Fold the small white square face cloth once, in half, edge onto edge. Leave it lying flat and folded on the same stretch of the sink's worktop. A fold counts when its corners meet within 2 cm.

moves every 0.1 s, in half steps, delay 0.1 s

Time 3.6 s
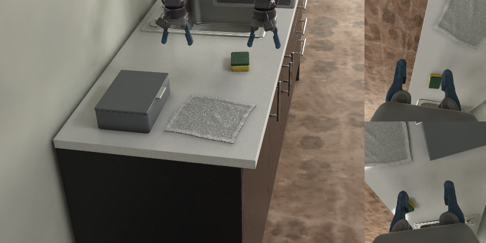C533 R481716698500600500403500526072e488632755 L549715680500600500403500526072e589635724

hold
B504497498
B515489494
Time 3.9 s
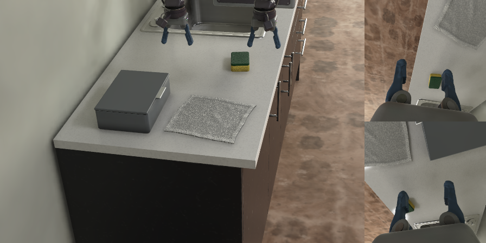C533 R481716698500600500403500526072e487632755 L549715680500600500403500526072e589635724

B527479488
B535473484
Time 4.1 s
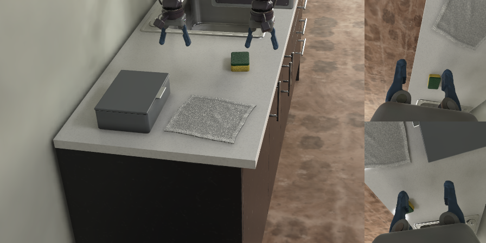C533 R477716696500600500404500527072e486632754 L545715678500600500404500527072e587635722

B535473484
B528479488
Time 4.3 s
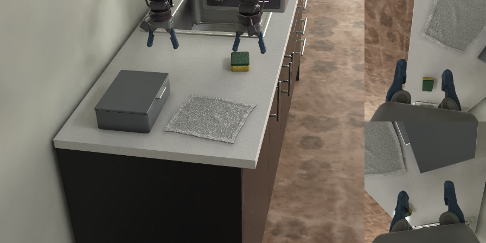C533 R464716691500600500404500530072e474632748 L532715671500600500404500529072e574635713

B514489494
hold
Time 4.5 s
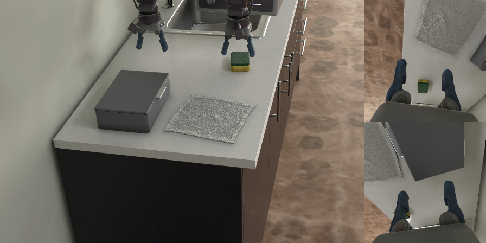C533 R460716689500600500405500531072e471632746 L527715668500600500405500530072e571635711

hold
hold
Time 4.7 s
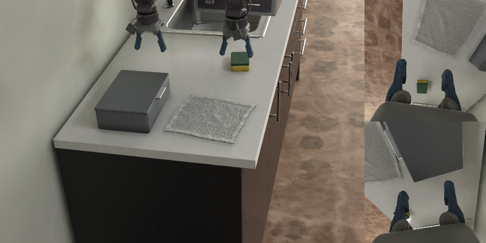C533 R460716689500600500405500531072e470632746 L527715668500600500405500530072e569635710

hold
hold
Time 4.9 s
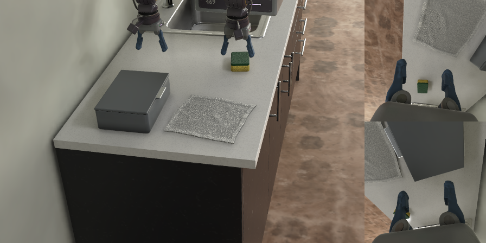C533 R460716689500600500405500531072e470632746 L527715668500600500405500530072e570635710

hold
R519502495500520500460 L511508492500520500460
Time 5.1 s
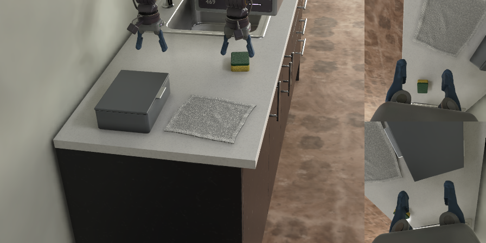C533 R460716689500600500405500531072e470632746 L527715668500600500405500530072e570635710

R540506490500540500460 L520516484500540500460
R564516483500566500460 L531532478500566500460
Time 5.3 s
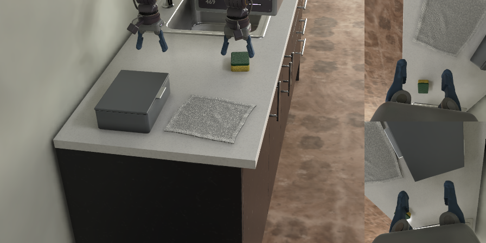C533 R461716689500600500406500534072e470632746 L528715668500600500406500534069e570635710

R580526481500584500500 L534548476500584500460
R583538478500594500460 L531560478500594500463
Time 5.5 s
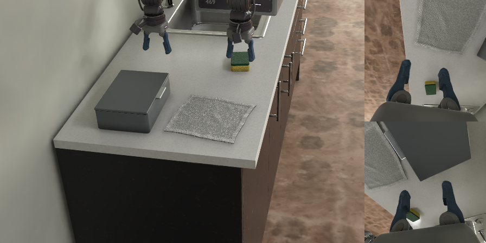C533 R468718687500600500416500555057e471633744 L531719666500600500416500555048e569636709

R585548479500600500463 L527568481500600500500
R581558479498602499500 L522572485500602500500
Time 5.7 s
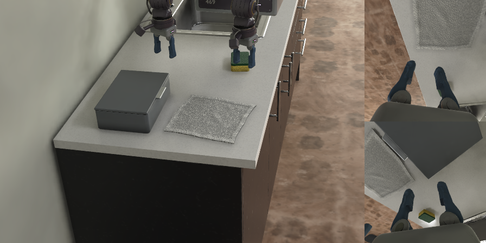C533 R474721686499600500433499574039e472635741 L533724664500600500433500574030e568637708

R575566480498602499500 L519574487500602500500
R567574483498602499500 L515576490500602500500
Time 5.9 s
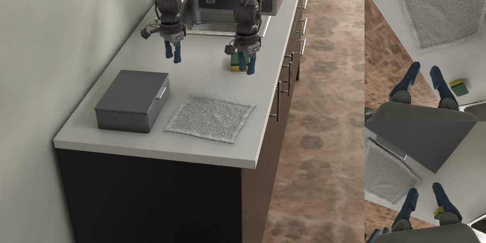C533 R479725684499600500449499586025e472636739 L534728663500600501449500586020e567638707

R559582485498602499500 L512576491499602502500
R548588488498604499500 L511576492499602502500
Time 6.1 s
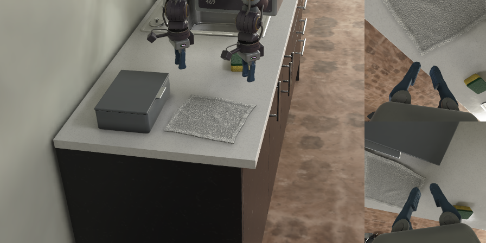C533 R485732683500600500480500598020e472642733 L536735662500600501481499598020e564642705

R539592492498602499500 L507576495499600502500
R526586494500590500500 L505568496498590499500
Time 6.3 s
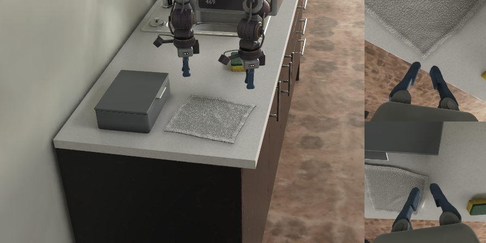C533 R488737682500600500501500600020e472644731 L536739662500600501501499600020e562643704

R515572497500574500500 L503556499498574499500
R507548499500548500500 L500536500498548499500
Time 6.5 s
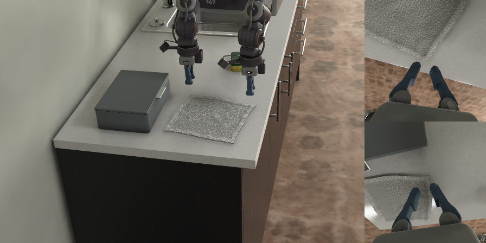C533 R490744682500600500525500597020e472649727 L537745662500600500525500597020e560646703

L502520501500526500500
hold
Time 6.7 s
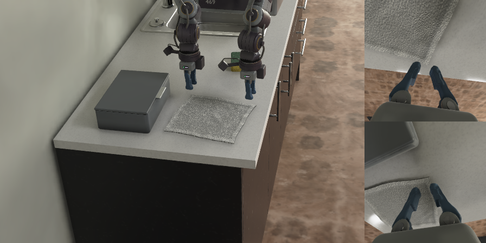C533 R490748682500600501537500593020e471653725 L537748662500600500537500593020e558649702

hold
L500500500
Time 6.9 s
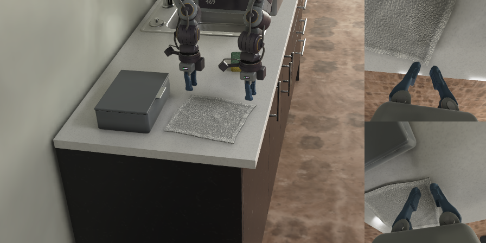C533 R490748682500600500540500592020e471654724 L537748662500600500540500592020e557649702

hold
R500504500 L500502500
R502520497 L503520499
R505540496 L505538498499498502500
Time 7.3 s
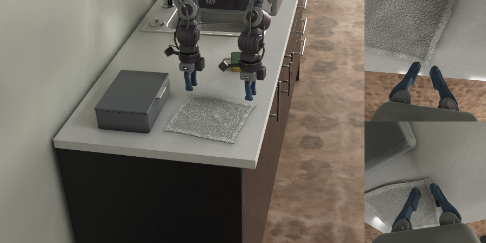C533 R490748682500600500540500592020e471654724 L537748661500600500540500592020e557649702

R506548497500498500500 L506548497
R506546497 L506546497
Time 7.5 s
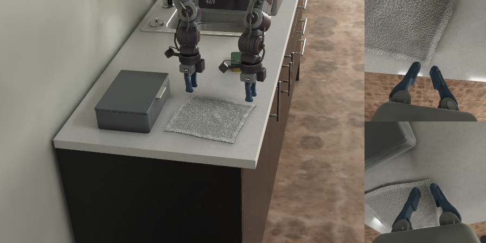C533 R490750681500600500540500592020e471655723 L537750661500600500540500592020e557650701

R504534497 L504534497
R501524498 L503524499
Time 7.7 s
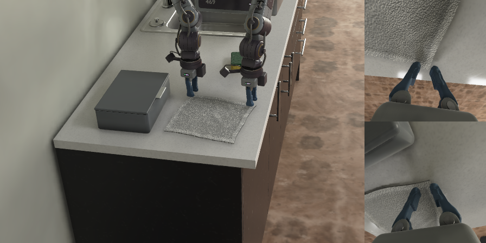C533 R491754681500600500539500592020e472658722 L538754661500600500539500592020e557653699

hold
hold
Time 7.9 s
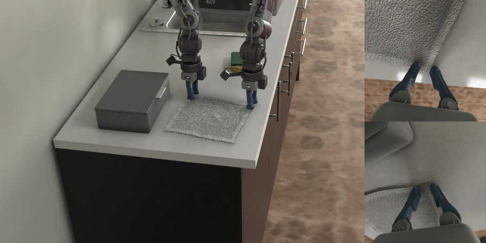C533 R491757681500600500539500592020e472659721 L538756661500600500539500592020e556654698

hold
hold
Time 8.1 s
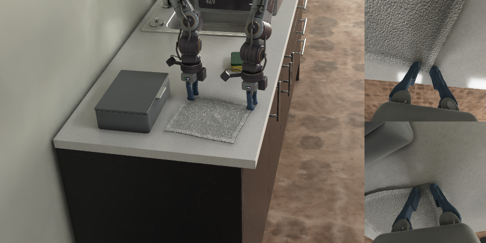C533 R491757681500600500539500592019e472660721 L538757661499600500539501592020e556655698

R497504496500500500490 L497504496500500500490
R498506492500500500490 L498506492500500500490
R495508488500500500491 L495506488500500500490
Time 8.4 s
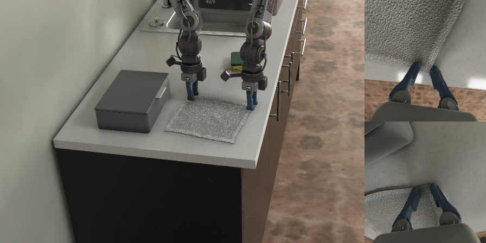C533 R491757681500600500539500592019e472660721 L538757661499600499539501592019e556655698

R495508488500500500493 L495508488501500498493
R497506494500500500495
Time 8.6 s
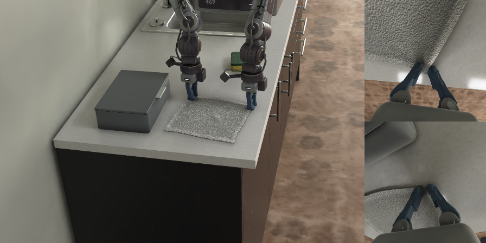C533 R491757680500600500539500592009e472660721 L537757660499600499539501592009e556655698

L499506497503500499495
R498506499
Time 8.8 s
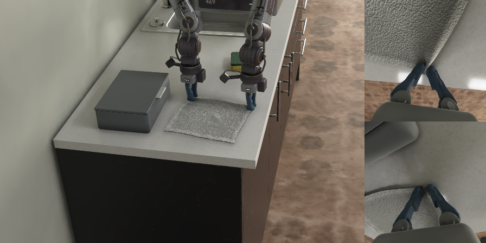C533 R491757679500600500539500592007e473661720 L537757659500600500539500592004e556656697

hold
L500504500500500500500
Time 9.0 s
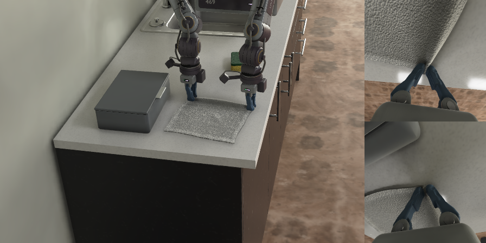C533 R490757678500600500539500592004e473661720 L537758659500600500539500592003e556656697

hold
hold
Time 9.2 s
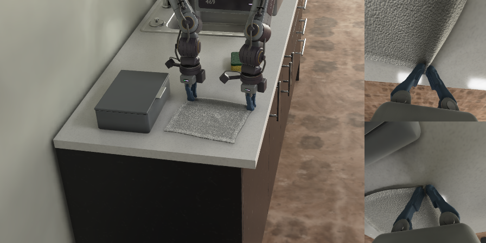C533 R490757678500600500539500592004e473661720 L537758659500600500539500592003e556656697

R501506503500500500490
hold
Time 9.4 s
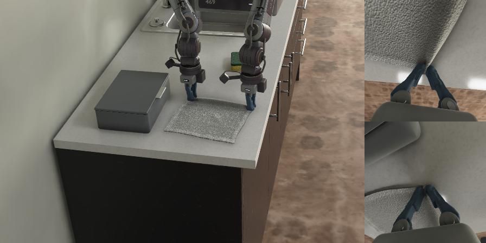C533 R490757678500600499539501592004e473661720 L537758659500600500539500592003e556656697

hold
hold
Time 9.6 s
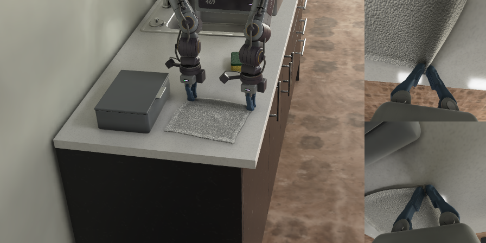C533 R490757678500600499539501592003e473661720 L537758659500600500539500592003e556656697

R497476496 L498476495
R493450487 L494448485497498501500
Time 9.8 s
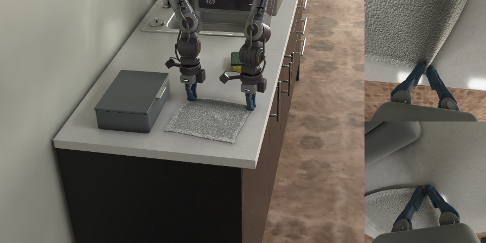C533 R490757678500600499539501592003e473661720 L537757659500600500539500592003e556656697

R485426469497500501500 L485426469494498503500
R477420451494500503500 L479418452491500504500
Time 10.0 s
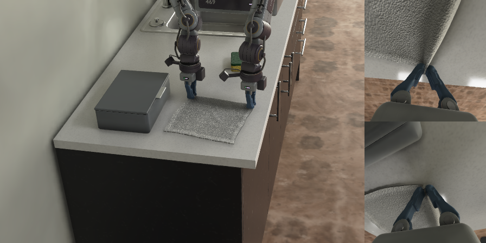C533 R490752677500600499539501592003e473658722 L536752657499600499539501592003e557653699

R469426432491500504500 L471428433488500505500
R465440419488500505500 L465440419485500506500
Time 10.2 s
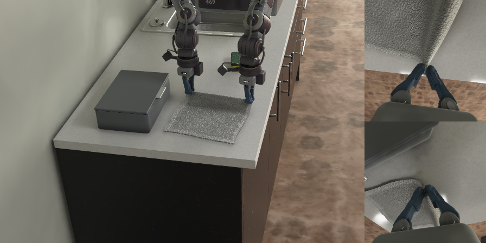C533 R488747674499600498539503592003e473657722 L535747654498600497539504592003e557652699

R461458407488500505500 L462458405485500506500
R458476399487500507500 L458476399484500507500
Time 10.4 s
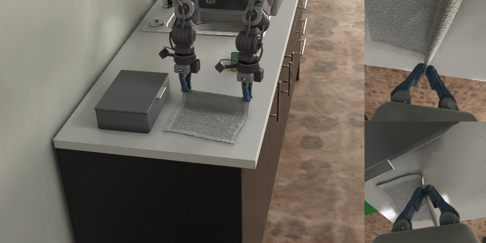C533 R486743668498600495539505592003e474656723 L532743648497600493538507592003e558652699

R457498398487500507500 L458498399484500507500
R457516400487500507500 L459516401483500506500
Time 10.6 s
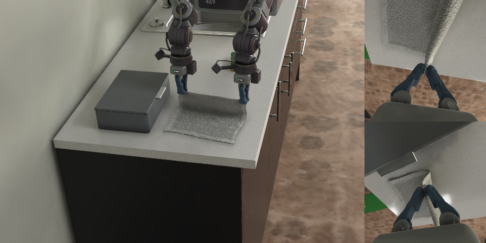C533 R482741660497600492539508592003e476658721 L529741640496599490538511592003e558655697

R463536410485500506500 L463536410483500506500
R468552422486500504500 L466552421484500507500
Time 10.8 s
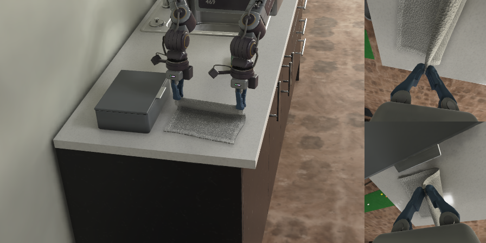C533 R478743651495599489539512591003e479668717 L525743631494599485538516591003e557665692

R476568441489500503500 L474568440488500505500
R482574458 L482574458
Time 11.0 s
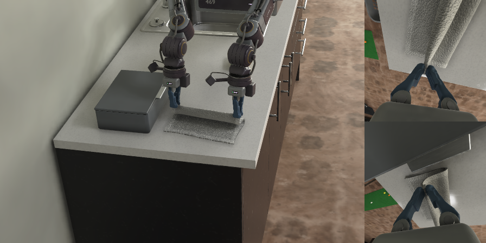C533 R477746646494599486539515591003e480672716 L523746627492598483538519591003e556669691

R491560475 L490560476
hold
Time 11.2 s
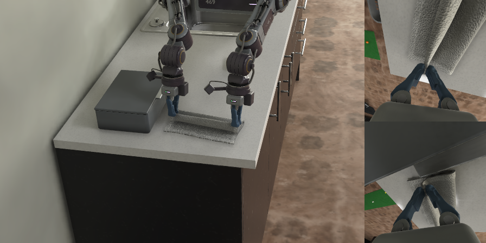C533 R475751643494599485539516591003e481681715 L522751624492598481538521590003e556678689

hold
hold
